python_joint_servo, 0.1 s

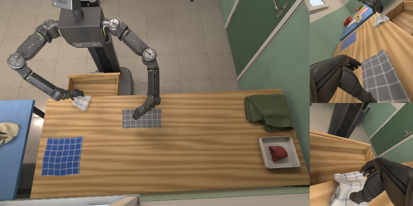R joints 94 38 -124 98 127 -54 -93, 421 -126 852, 6 -6 -100, -64 76 -9, 54, tips 13 6 104, 18 73 105, 3 72 105, -11 73 102, -23 74 92. L joints 71 51 -80 53 120 -68 -79, 588 351 888, 0 0 -100, -34 94 0, 81, tips 12 10 103, 18 -89 104, 3 -90 105, -11 -91 102, -23 -85 87. Torso joints 727. Base. Camera 1063 432 2217, -38 2 -92, 5 100 0
right.servo_j([1.644, 0.663, -2.159, 1.711, 2.219, -0.936, -1.621])
right.gripper.move(0.054)
right.move_thumb(0.013, 0.006, 0.104)
right.move_index(0.018, 0.073, 0.105)
right.move_middle(0.003, 0.072, 0.105)
right.move_ring(-0.011, 0.073, 0.102)
right.move_little(-0.023, 0.074, 0.092)
left.servo_j([1.246, 0.883, -1.394, 0.929, 2.100, -1.192, -1.372])
left.gripper.move(0.081)
left.move_thumb(0.012, 0.010, 0.103)
left.move_index(0.018, -0.089, 0.104)
left.move_middle(0.003, -0.090, 0.105)
left.move_ring(-0.011, -0.091, 0.102)
left.move_little(-0.023, -0.085, 0.087)
torso.move(0.727)
base.move(0.000, 0.000, 0.000)

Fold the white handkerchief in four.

right.servo_j([1.654, 0.717, -2.159, 1.764, 2.200, -0.841, -1.462])
right.gripper.move(0.053)
right.move_thumb(0.013, 0.007, 0.104)
right.move_middle(0.003, 0.073, 0.105)
right.move_ring(-0.011, 0.072, 0.102)
right.move_little(-0.023, 0.074, 0.091)
left.servo_j([1.249, 0.885, -1.395, 0.933, 2.099, -1.193, -1.369])
left.move_index(0.018, -0.090, 0.104)
left.move_little(-0.023, -0.088, 0.086)
torso.move(0.725)
